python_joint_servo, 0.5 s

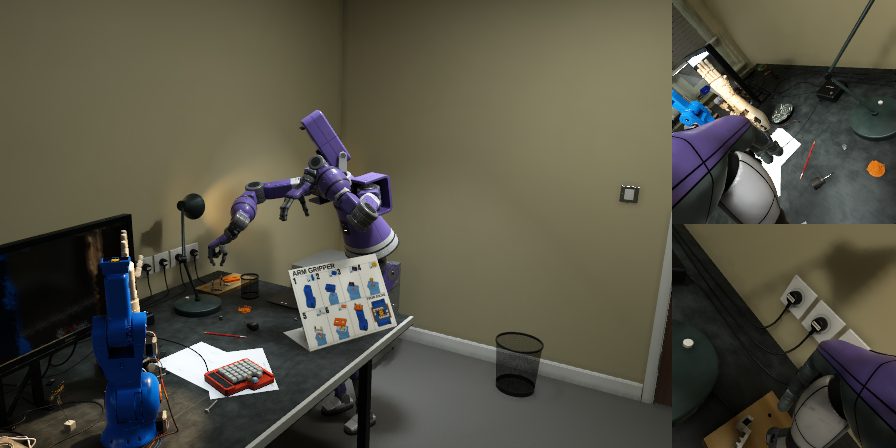R joints 105 40 -99 91 45 -81 103, 595 -222 146, 0 0 -100, 75 -67 0, 9, tips 15 29 124, 16 63 125, 6 43 73, -10 40 65. L joints 104 49 -42 131 72 -114 65, 430 172 422, 0 0 -100, -100 0 0, 96, tips 15 12 123, 21 -106 124, 4 -106 125, -13 -107 122. Torso joints 441. Base. Camera 1575 2010 908, -58 -78 -23, -81 59 1
right.servo_j([1.840, 0.690, -1.730, 1.589, 0.782, -1.411, 1.797])
right.gripper.move(0.009)
right.move_thumb(0.015, 0.029, 0.124)
right.move_index(0.016, 0.063, 0.125)
right.move_middle(0.006, 0.043, 0.073)
right.move_ring(-0.010, 0.040, 0.065)
left.servo_j([1.821, 0.862, -0.739, 2.280, 1.253, -1.989, 1.130])
left.gripper.move(0.096)
left.move_thumb(0.015, 0.012, 0.123)
left.move_index(0.021, -0.106, 0.124)
left.move_middle(0.004, -0.106, 0.125)
left.move_ring(-0.013, -0.107, 0.122)
torso.move(0.441)
base.move(0.000, 0.000, 0.000)

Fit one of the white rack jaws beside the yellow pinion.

right.servo_j([1.741, 0.554, -1.732, 1.304, 0.758, -1.341, 1.845])
right.gripper.move(0.011)
right.move_thumb(0.015, 0.028, 0.124)
right.move_index(0.015, 0.065, 0.126)
right.move_middle(0.006, 0.043, 0.075)
right.move_ring(-0.010, 0.040, 0.067)
left.servo_j([1.819, 0.863, -0.739, 2.280, 1.252, -1.987, 1.130])
